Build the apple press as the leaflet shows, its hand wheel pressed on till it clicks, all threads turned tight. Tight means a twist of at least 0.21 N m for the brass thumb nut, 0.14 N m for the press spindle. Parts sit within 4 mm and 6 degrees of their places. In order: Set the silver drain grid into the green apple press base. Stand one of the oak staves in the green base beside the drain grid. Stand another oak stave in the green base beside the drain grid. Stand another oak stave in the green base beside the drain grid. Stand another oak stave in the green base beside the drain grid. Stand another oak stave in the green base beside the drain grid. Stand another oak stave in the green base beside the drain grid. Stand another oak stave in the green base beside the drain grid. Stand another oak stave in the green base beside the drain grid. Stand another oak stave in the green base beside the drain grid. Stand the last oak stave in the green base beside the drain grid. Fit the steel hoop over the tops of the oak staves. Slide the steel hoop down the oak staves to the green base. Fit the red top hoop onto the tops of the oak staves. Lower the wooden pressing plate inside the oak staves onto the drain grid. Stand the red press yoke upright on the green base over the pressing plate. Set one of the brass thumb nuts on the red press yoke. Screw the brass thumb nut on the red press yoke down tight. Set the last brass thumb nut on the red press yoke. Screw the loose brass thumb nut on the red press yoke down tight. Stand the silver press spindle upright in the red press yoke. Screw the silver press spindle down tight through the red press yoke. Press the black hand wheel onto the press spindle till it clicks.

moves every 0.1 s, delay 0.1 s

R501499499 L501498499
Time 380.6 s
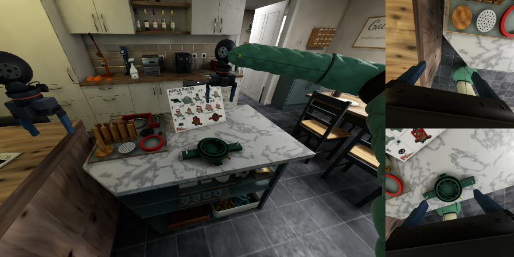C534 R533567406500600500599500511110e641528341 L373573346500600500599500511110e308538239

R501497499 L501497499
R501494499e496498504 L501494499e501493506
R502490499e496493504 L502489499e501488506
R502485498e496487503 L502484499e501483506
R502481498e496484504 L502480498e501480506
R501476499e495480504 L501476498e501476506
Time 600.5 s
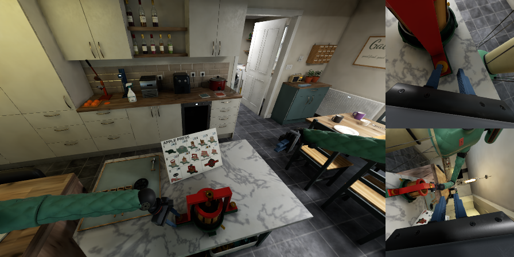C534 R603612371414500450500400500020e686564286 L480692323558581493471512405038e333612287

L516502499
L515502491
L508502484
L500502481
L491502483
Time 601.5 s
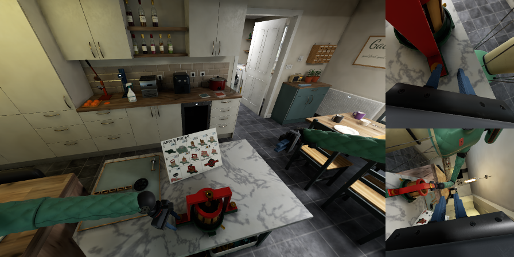C534 R603612371414500450500400500020e686564286 L480692320558581493471513405038e333612286

L507502513
L514502508
L516502499
L514502491
L508502484
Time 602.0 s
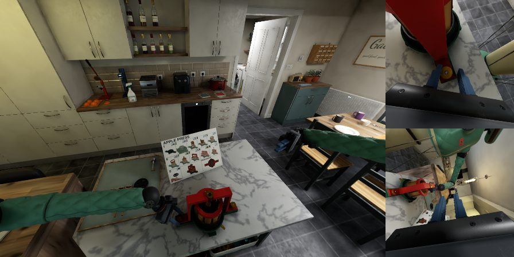C534 R603612370414500450500400500020e686564285 L485692324558581493471512405038e336613290

L501502481
L492502483
L486502488e493494494
L483502498e493491497
L484502506e495491501
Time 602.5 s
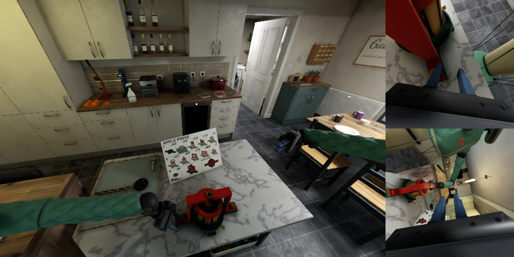C534 R603612370414500450500400500020e686564285 L483692318558581493471513405038e334614287

L490502513e501495506
L498502516e506498511
L507502514
L513502508
L516502499
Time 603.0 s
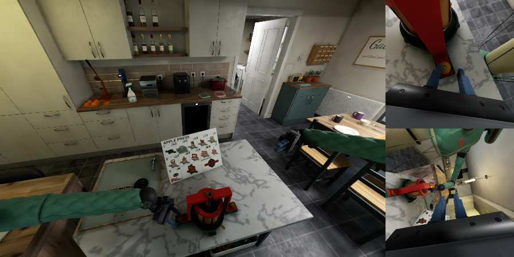C534 R603612371414500450500400500020e686564286 L481692324558581493471512405038e334612289

L515502491
L509502484
L500502481
L491502484
L486502488
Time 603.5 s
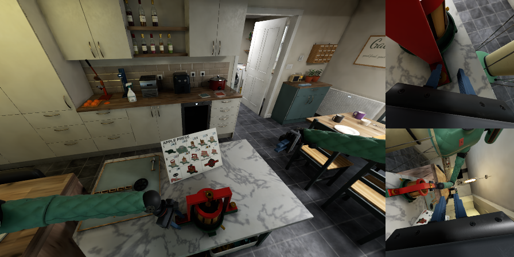C534 R603612370414500450500400500020e685564285 L485692319558581494471513405038e336615289

L489502493
L494502496
hold
hold
L493502503
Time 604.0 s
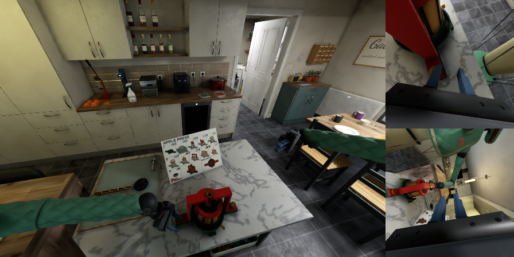C534 R603612370414500450500400500020e686564286 L482692317558581493471513405038e334614286

L488502508
L490502514
L498502516
L507502514
L513502509
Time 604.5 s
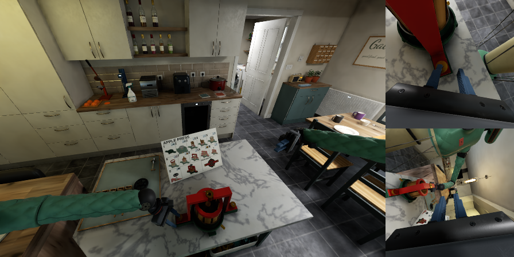C534 R603612371414500450500400500020e686564286 L480692323558581493471512405038e333612287

L516502500
L515502491e511508511
L509502484e506506505
L500502481e500503498
L491502484e495499493
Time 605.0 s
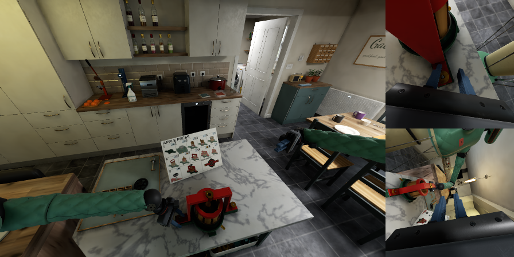C534 R603612370414500450500400500020e686564285 L486692321558581493471513405038e337614290

L485502488e492496492
L483502498e493493495
L484502506e496493499
L490502513e501494506
L497502516
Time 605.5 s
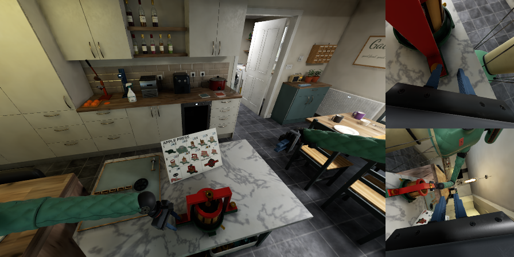C534 R603612371414500450500400500020e686564286 L480693320558581493471513405038e333612286

L506502515
L512503510
L516503501
L515503491
L511503483
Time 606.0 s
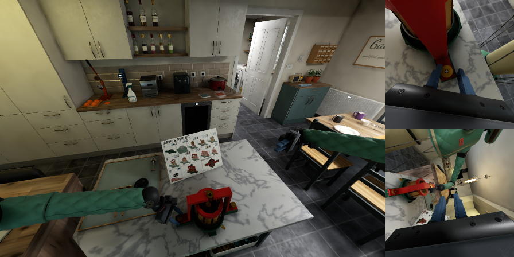C534 R603612371414500450500400500020e686564286 L484692324557582493472512405038e337613290

L504503480
L495502481
L488502486
L484502495
L483502504
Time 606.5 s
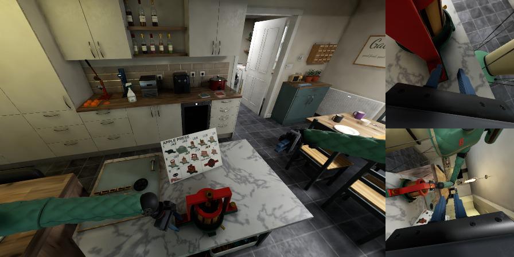C534 R603612370414500450500400500020e685564285 L483692318558581494471513405038e334614287

L488503513
L494503517
L504503516
L511503511
L515503503e514507516
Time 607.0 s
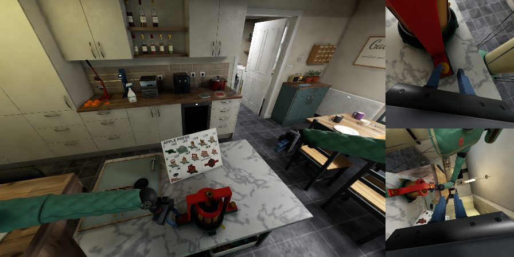C534 R603612371414500450500400500020e686564287 L481693324558581493471512405037e334612289

L516503493
L512503484
L505502480
L501499485498498500500
L499496495497496500500
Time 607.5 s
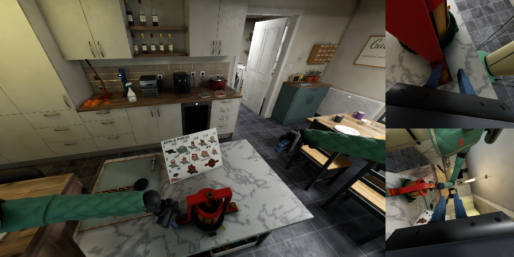C534 R603612370414500450500400500020e686564285 L485692320557582494472513405038e337614289

L497495506495491500500
L494496514493487500500
L493499515492485501500
L494501514493486501500
L497507508496491500500
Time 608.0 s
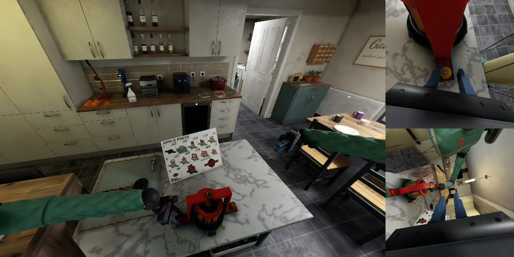C534 R603612370414500450500400500020e686564285 L484692325557582497491502400038e336615288

L498514503
L499511499
hold
hold
hold
L499499499500500501462
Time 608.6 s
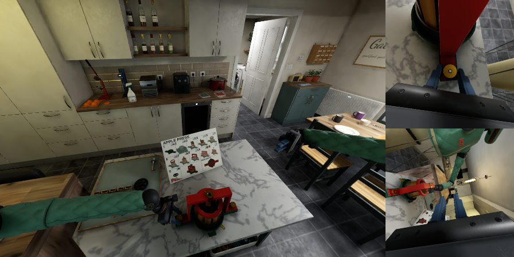C534 R603612370414500450500400500020e686564285 L483696326558582498497500400038e336618287

hold
L500499499500500500500
hold
L500499499500504499500
L500499499500512499500
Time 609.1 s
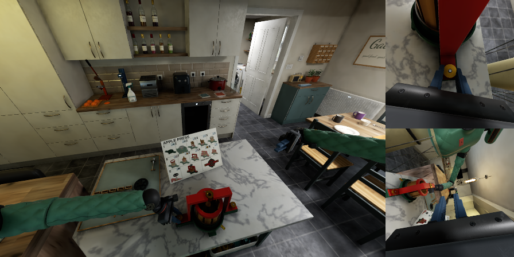C534 R603612370414500450500400500020e686564285 L483696326557582498497500400027e337618287

L500499499500518500500
L500499499500521500500e511488526
L500499499501522500500
L499499499501522500500
L499499499501523500500
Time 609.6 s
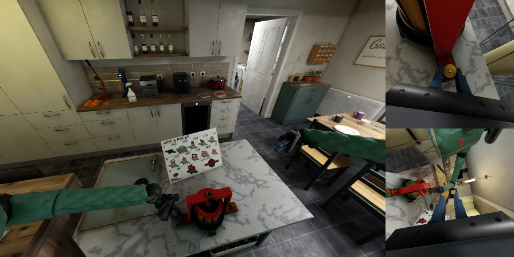C534 R603612370414500450500400500020e686564285 L483696326555582483471499404027e339613295

L499499499501523500500
L499499499501520500500
hold
hold
hold
